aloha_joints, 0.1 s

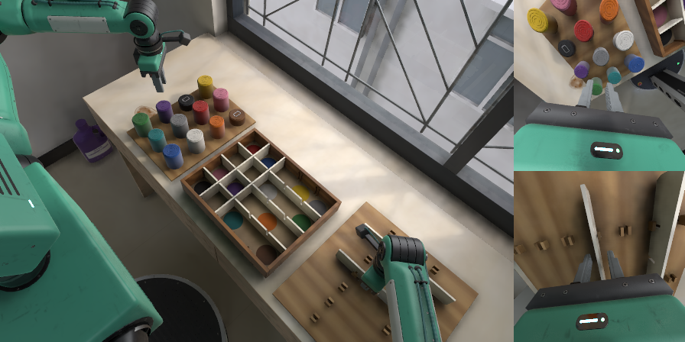R joints 89 61 -101 100 88 -78 -51, 577 -378 47, 0 0 -100, 100 0 0, 31. L joints 130 66 -123 113 106 -88 -3, 504 377 229, 0 -1 -100, -71 -71 1, 25. Torso joints 565. Base. Camera 191 -337 935, 38 38 -85, 73 -68 2
[2.275, 1.159, -2.143, 1.967, 1.850, -1.544, -0.060, 0.22, 1.561, 1.072, -1.761, 1.747, 1.530, -1.368, -0.893, 0.28, 0.565, 0.000, 0.000, 0.000]

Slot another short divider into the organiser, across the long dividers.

[2.274, 1.159, -2.143, 1.968, 1.850, -1.544, -0.060, 0.22, 1.545, 1.070, -1.764, 1.745, 1.519, -1.352, -0.891, 0.28, 0.566, 0.000, 0.000, 0.000]
